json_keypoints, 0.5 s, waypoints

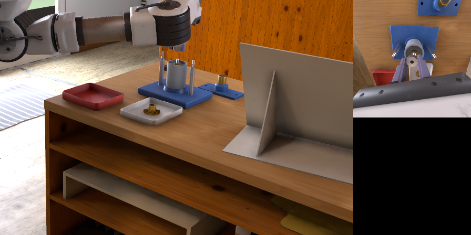R 750 150 155, -1 1 -100, 66 -75 -1, 24. Base. Camera -37 -1320 608, 44 81 -38, 89 -45 7
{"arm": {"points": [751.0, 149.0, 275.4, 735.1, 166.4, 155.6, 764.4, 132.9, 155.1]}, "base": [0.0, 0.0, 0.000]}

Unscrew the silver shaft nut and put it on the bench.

{"arm": {"points": [722.2, 251.2, 261.7, 716.5, 268.6, 141.8, 725.9, 235.4, 141.5]}, "base": [-0.1, -0.3, 0.000]}
